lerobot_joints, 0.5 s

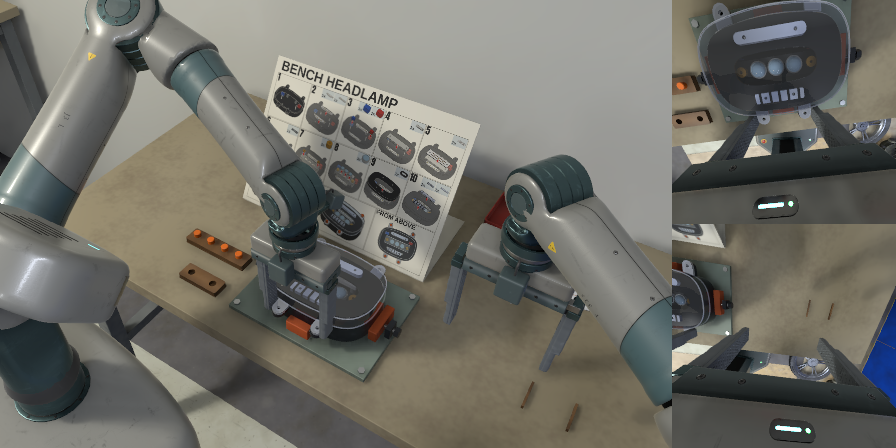R joints 113 53 -86 114 -68 104 -121, 502 -281 167, 0 0 -100, 10 -99 0, 128. L joints 124 15 -109 125 114 -65 105, 413 8 62, 0 0 -100, 11 -99 0, 97. Torso joints 559. Camera -15 -396 840, 57 44 -70, 63 -78 2
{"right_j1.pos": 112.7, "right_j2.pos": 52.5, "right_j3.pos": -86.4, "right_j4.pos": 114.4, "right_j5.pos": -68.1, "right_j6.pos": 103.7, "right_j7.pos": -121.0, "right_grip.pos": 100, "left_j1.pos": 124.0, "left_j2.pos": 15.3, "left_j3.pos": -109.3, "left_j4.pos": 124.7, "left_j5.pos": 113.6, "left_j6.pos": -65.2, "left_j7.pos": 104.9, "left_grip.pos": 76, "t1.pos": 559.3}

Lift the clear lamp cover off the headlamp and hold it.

{"right_j1.pos": 112.1, "right_j2.pos": 49.3, "right_j3.pos": -86.3, "right_j4.pos": 115.1, "right_j5.pos": -67.9, "right_j6.pos": 102.1, "right_j7.pos": -117.3, "right_grip.pos": 52, "left_j1.pos": 126.0, "left_j2.pos": 16.4, "left_j3.pos": -106.8, "left_j4.pos": 123.3, "left_j5.pos": 117.5, "left_j6.pos": -68.0, "left_j7.pos": 102.6, "left_grip.pos": 68, "t1.pos": 559.3}
